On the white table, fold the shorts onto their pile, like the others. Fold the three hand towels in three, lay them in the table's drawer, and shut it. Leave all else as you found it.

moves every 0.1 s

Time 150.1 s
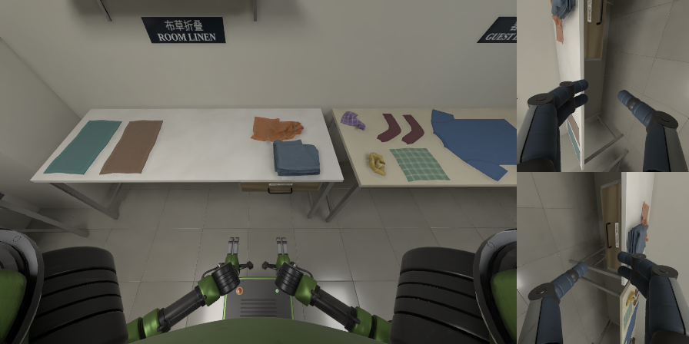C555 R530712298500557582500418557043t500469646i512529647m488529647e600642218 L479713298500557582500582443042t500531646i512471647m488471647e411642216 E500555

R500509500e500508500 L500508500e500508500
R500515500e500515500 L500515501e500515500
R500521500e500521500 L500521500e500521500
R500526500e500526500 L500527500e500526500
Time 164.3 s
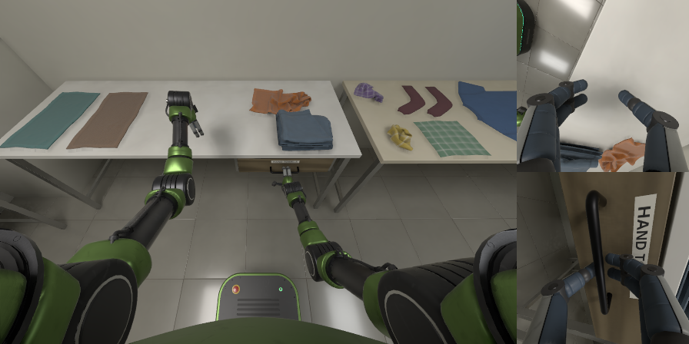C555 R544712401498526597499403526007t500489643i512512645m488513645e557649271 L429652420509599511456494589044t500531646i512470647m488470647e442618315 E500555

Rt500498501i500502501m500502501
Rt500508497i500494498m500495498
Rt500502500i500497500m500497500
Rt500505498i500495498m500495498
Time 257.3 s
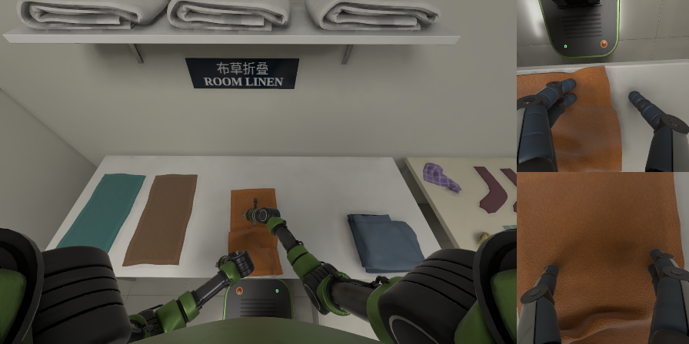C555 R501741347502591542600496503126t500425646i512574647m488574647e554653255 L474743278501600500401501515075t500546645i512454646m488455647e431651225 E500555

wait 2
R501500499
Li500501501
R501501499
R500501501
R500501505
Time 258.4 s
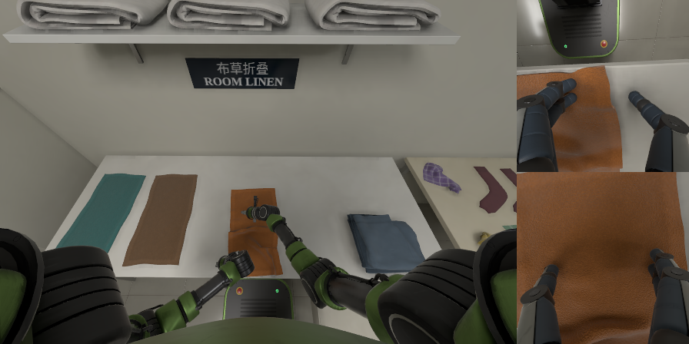C555 R501742351502591542600496503126t500425646i512574647m488574647e553653258 L474743278501600500401501515075t500546645i512455647m488455647e431651225 E500555

R500500512
R500501512
R499500513
R500501513
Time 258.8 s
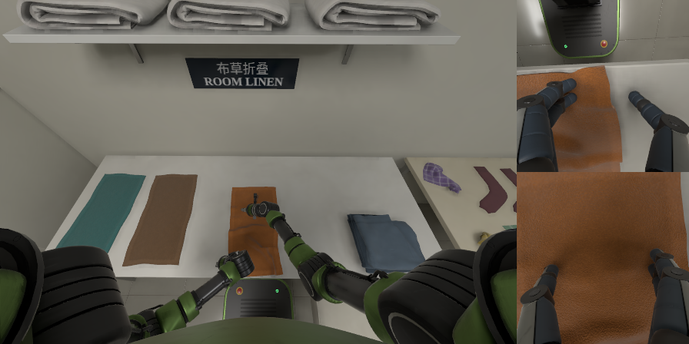C555 R501742355502591542600496503126t500425646i512574647m488574647e551652262 L474743278501600500401501515075t500546645i512455647m488455647e431651225 E500555

R500500513 Li500501500m500500499
R500501513
R500500512
R500500512
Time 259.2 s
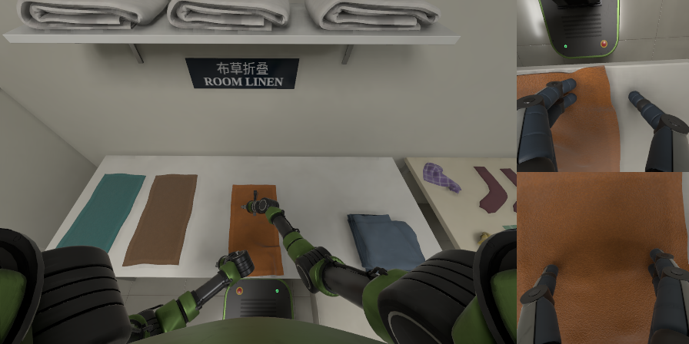C555 R501742359502591542600497503126t500425645i512574647m488574647e550650267 L474743278501600500401501515075t500546645i512454647m488454646e431651225 E500555

R500501512 Li500501500
R500501513
R500501511
hold
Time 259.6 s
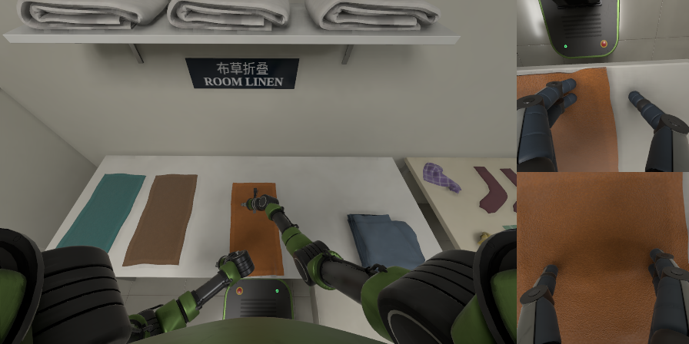C555 R501743363502591542600497503126t500424645i512574647m488574646e548649271 L474743278501600500401501515075t500546645i512454646m488455646e431651225 E500555

Rt500501500 Lm500500501
hold
hold
R501496500500499500500t500503501i500499500m500498500 L500497500501499501500m500501500
R502492500500498500500t500504501i500497500m500496500 L500493500503497501500t500499500
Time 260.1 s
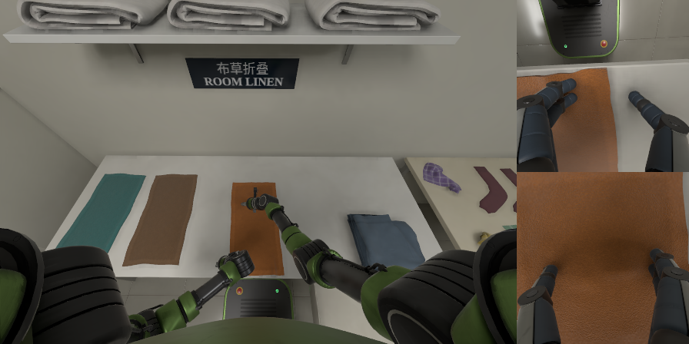C555 R501742363502591542600497503126t500424645i512573647m488574646e548649272 L474743278501600500401501514074t500546645i512455646m488455647e431651225 E500555

R504485499500497499500t500511504i500493502m500492503 L500486501505495501500i500502500
R505479497500495499500t500522505i500485504m500484504 L500480502507493501500i500501500
R506475496501494499500t500533505i500475505m500475505 L500476504509490501500t500495500i500504500m500504500
R508474494501492499500t500495497i500503498m500503498 L500475505511488500500t500499500i500501500m500501500
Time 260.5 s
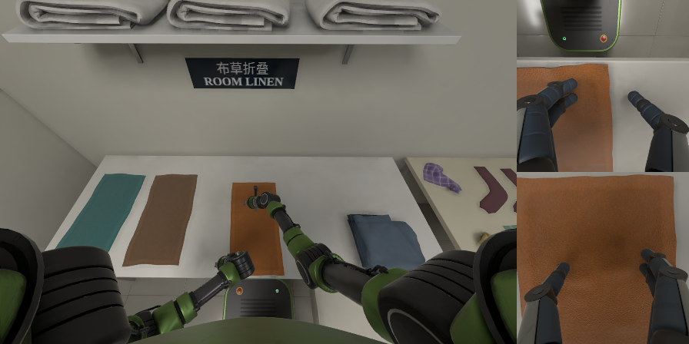C555 R502737363501591542600496508094t500447651i512558651m488558651e550650268 L474738279500600507400499508071t500545645i512456647m488456647e429650224 E500555

R511476493501489497500t500487495i500508496m500508496 L500476508511485499500t500494500i500504500m500504500
R513479492501485494500t500487496i500511497m500510497 L500479512511482497500t500501500i500499500m500499500
R515482490501482492500t500509501i500495501m500494501 L500482516510479495500i500499500m500499500
R517484487501481491500t500502499i500499499m500498499 L500484519510478494500m500499500
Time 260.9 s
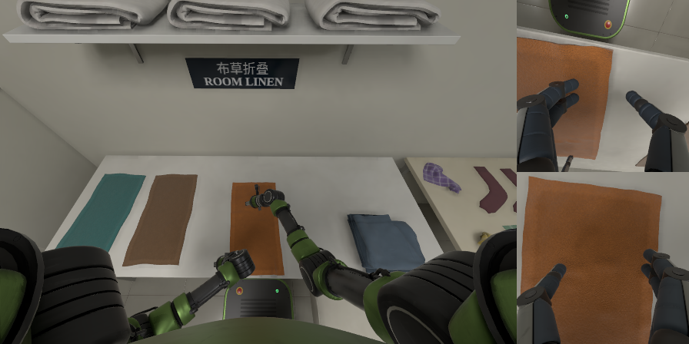C555 R505730361499590543597491522108t500439647i512564648m488563648e553651264 L473731283500598518401502490068t500543645i512458647m488457647e427649223 E500555

R519486485501481490500t500500498i500500498 L500485522509478494500
R521487483501481490500t500498498i500501498m500501498 L501487524509478494500
R521489481501481490500t500501499i500498499m500498499 L501488526509478494500
R521490481501481490500t500504500i500496500m500496500 L501489527510478493500
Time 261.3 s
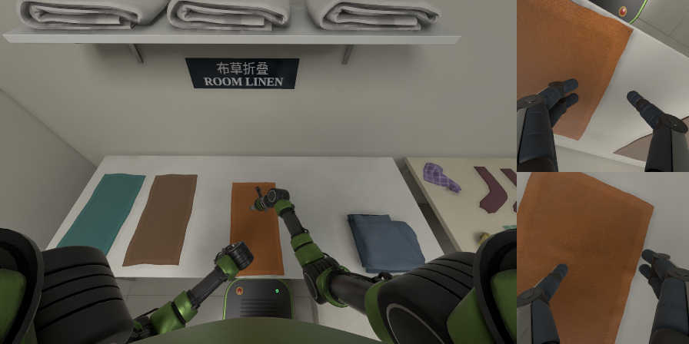C555 R511726356499590544589481541104t500440646i512562647m488560647e555653259 L474727290501596528406510467070t500544645i512457647m488457647e430650222 E500555

R521490480501481491500i500496500m500495500 L501490527510478494500
R521491480501481490500t500505500i500496500m500495500 L501491527510478494500
R519491480501481490500i500496500m500496500 L501491527509478493500
R517492481501480490500t500504500i500496500m500495500 L501491526508477493500
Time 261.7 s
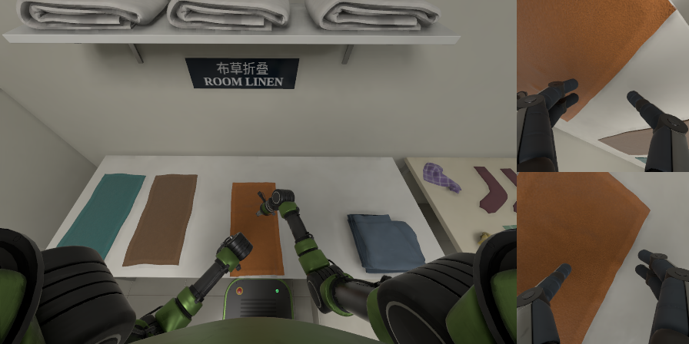C555 R518723350499589545576472558094t500445646i512557647m488555647e557654254 L474724299500593538417521448070t500544645i512457647m488457647e435651223 E500555

R515492481501480490500i500496500 L501491525506477492500
R514492481501480490500t500503500i500496500m500496500 L502491525505478491500
R514492481501481489500i500496500 L503492525504478489500
R513492481501481489500t500504500m500497500 L504492525503478489500
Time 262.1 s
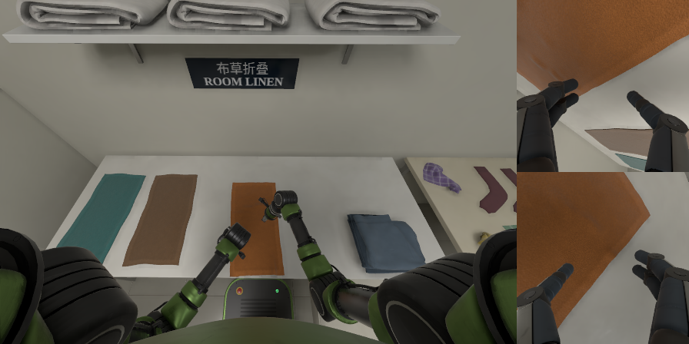C555 R522721345499589546559463572086t500448646i512552647m488550647e559654250 L474721308498590543435532431070t500544645i512457647m488457647e439652225 E500555

R513492481501481489500t500515499i500489500m500489500 L505492525503478488500
R512492481501481489500t500503500i500495500m500497500 L505493525502478489500
R512493481501481489500t500502500m500497500 L506493525502478488500
R511493481501481489500t500497500i500499500m500501500 L507494525502478488500
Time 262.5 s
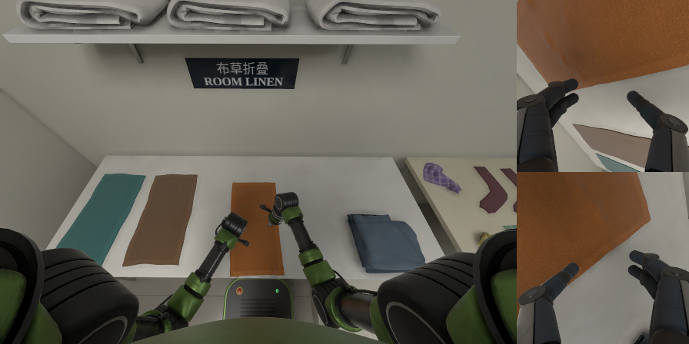C555 R526719339499588547538457582073t500455645i512546647m488545647e560654245 L476719316499589545458540419070t500544645i512457647m488457647e444653229 E500555

R510494480501480489500 L509494525502478488500
R510494481501481489500t500501500i500500499 L509494524503478489500
R509495481501482489500t500501500i500498500m500499500 L509495523502480490500
R508496483501484490500i500499500m500499500 L508496520502482491500
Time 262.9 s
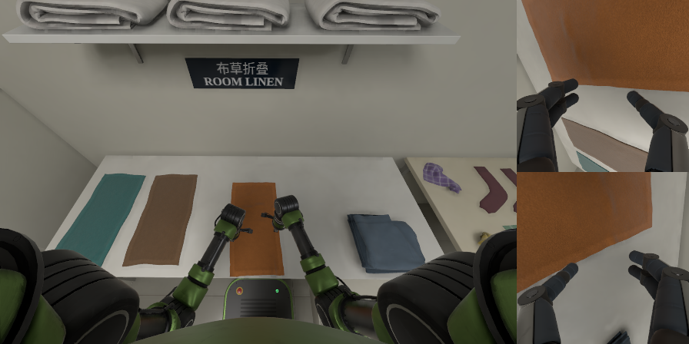C555 R529717333500588548515453587073t500455645i512545646m488545647e561654241 L478717324499588547483546413070t500544645i512457647m488457647e447654234 E500555

R505497486500487492500t500504500i500497500m500497500 L506496517502485492500
R504498489500490494500t500501500i500499500m500499500 L505497512502489494500
L503498507501493496500
R501499496
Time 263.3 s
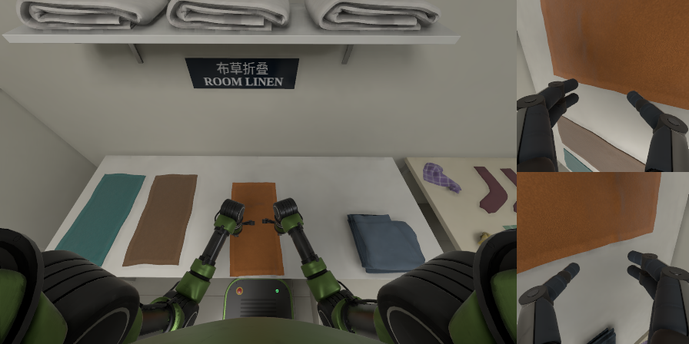C555 R531716330500587548500452587069t500457645i512543646m488543647e563654238 L480716329499588548499548412070t500544645i512457647m488457647e449654237 E500555

Rt500499500
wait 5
R500499499
hold
hold
B496500501
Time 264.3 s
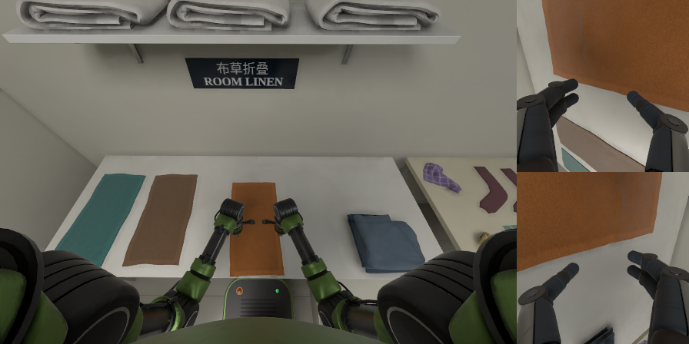C555 R531716329500588548500452588070t500456645i512543646m488543647e563654238 L480716329499588548500548412070t500544645i512457647m488457647e449654237 E500555

B484500504
B470501508
B464501510
B472501507
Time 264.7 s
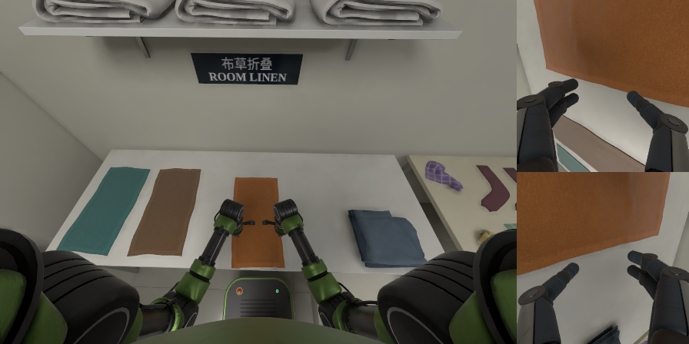C555 R531716328500587548500452587070t500456645i512543646m488543647e563654238 L480716328499588548500548412070t500544645i512457647m488457647e448654238 E500555

hold
hold
L501504511
hold
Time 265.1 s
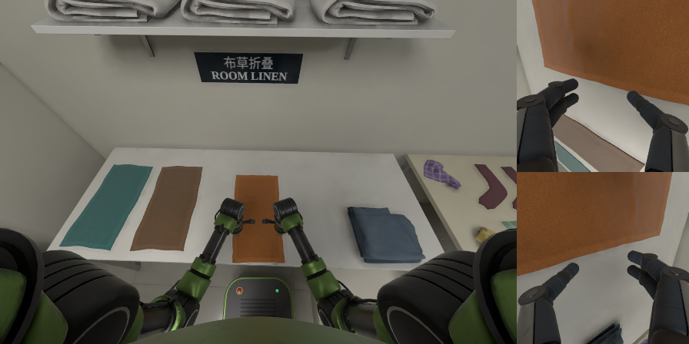C555 R531716330500588548500452588070t500456645i512543646m488543647e562654238 L480717329499588548500548412070t500544645i512457647m488457647e449654237 E500555

R500500500
hold
hold
hold
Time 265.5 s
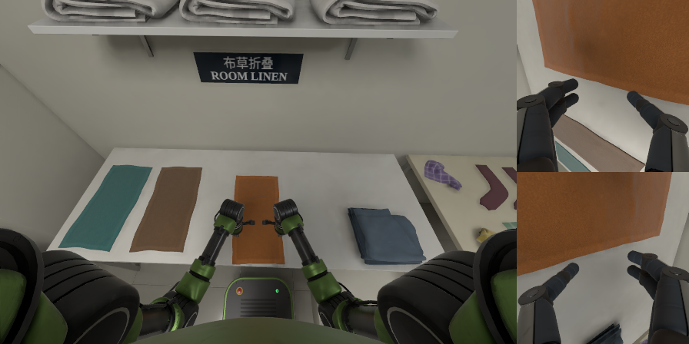C555 R531716329500587549500451587070t500456645i512543646m488543647e563654238 L480716329499587548500548412070t500544645i512457647m488457647e449654238 E500555

hold
hold
hold
hold
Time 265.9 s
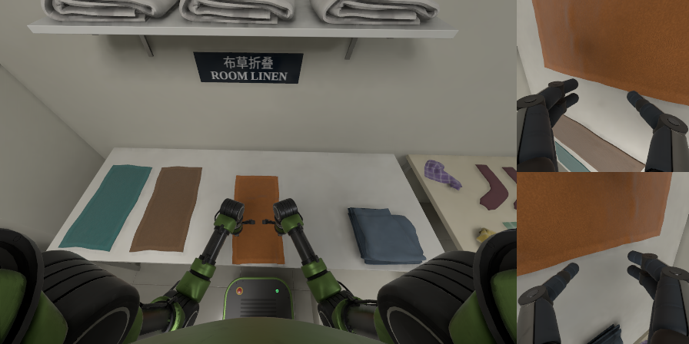C555 R531716329500588548500452588070t500456645i512543646m488543647e563654237 L480717329499588548500548412070t500544645i512457647m488457647e449654237 E500555

hold
R499502497498500500500 L499501497498500500500
R498506498496500500500 L498505498496500500500
R497512500492500500500 L497511499492500500500
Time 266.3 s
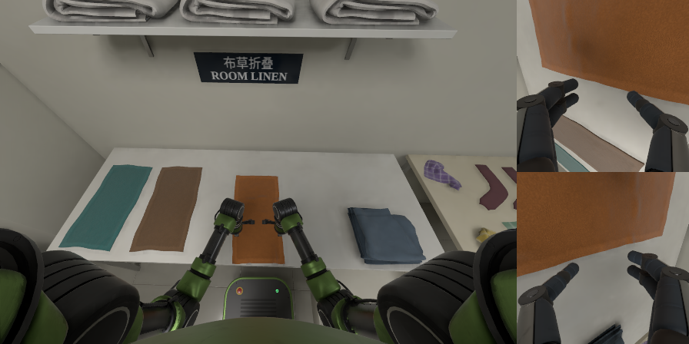C555 R531717329500589546500454589070t500456645i512543646m488543647e562654239 L480717329499589546500546411070t500544645i512457647m488457647e449654239 E500555

R497516501489500500500 L497517500490500499500
R496521501486500500500 L496522500486500499500
R496525500484500500500 L496525500484500499500
R496527500483500500500 L496527500483500500500
